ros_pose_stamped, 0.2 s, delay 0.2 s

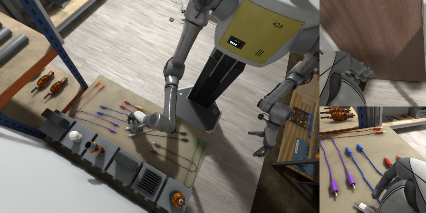R 586 -322 830, 49 -22 -84, -58 -81 -13, 13, tips 16 30 122, 18 72 124, 7 47 80, -11 44 72. L 333 327 848, 12 -17 -98, -82 -58 0, 104, tips 9 10 133, 25 -112 135, 7 -113 135, -11 -113 131. Base. Camera 763 -117 1720, -38 -12 -92, -48 88 8
right_pose: {position: {x: 0.5863, y: -0.3215, z: 0.8303}, orientation: {x: 0.909, y: -0.309, z: 0.279, w: 0.024}}
right_gripper: {position: 0.0132}
right_thumb: {thumb_x: 0.0163, thumb_y: 0.0299, thumb_z: 0.1221}
right_index: {index_x: 0.0179, index_y: 0.0716, index_z: 0.1235}
right_middle: {middle_x: 0.0066, middle_y: 0.0470, middle_z: 0.0804}
right_ring: {ring_x: -0.0106, ring_y: 0.0435, ring_z: 0.0715}
left_pose: {position: {x: 0.3325, y: 0.3271, z: 0.8478}, orientation: {x: 0.883, y: -0.458, z: 0.093, w: 0.049}}
left_gripper: {position: 0.1037}
left_thumb: {thumb_x: 0.0088, thumb_y: 0.0099, thumb_z: 0.1331}
left_index: {index_x: 0.0249, index_y: -0.1124, index_z: 0.1349}
left_middle: {middle_x: 0.0065, middle_y: -0.1126, middle_z: 0.1353}
left_ring: {ring_x: -0.0114, ring_y: -0.1133, ring_z: 0.1313}
base: {forward: 0.0000, left: 0.0000, turn_left: 0.000}

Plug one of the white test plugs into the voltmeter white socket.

right_pose: {position: {x: 0.5932, y: -0.3274, z: 0.8068}, orientation: {x: 0.909, y: -0.308, z: 0.280, w: 0.023}}
right_gripper: {position: 0.0133}
right_thumb: {thumb_x: 0.0161, thumb_y: 0.0298, thumb_z: 0.1221}
right_index: {index_x: 0.0179, index_y: 0.0713, index_z: 0.1234}
right_middle: {middle_x: 0.0061, middle_y: 0.0478, middle_z: 0.0801}
right_ring: {ring_x: -0.0110, ring_y: 0.0431, ring_z: 0.0716}
left_pose: {position: {x: 0.3322, y: 0.3270, z: 0.8479}, orientation: {x: 0.883, y: -0.458, z: 0.093, w: 0.049}}
base: {forward: 0.0000, left: -0.0002, turn_left: 0.000}
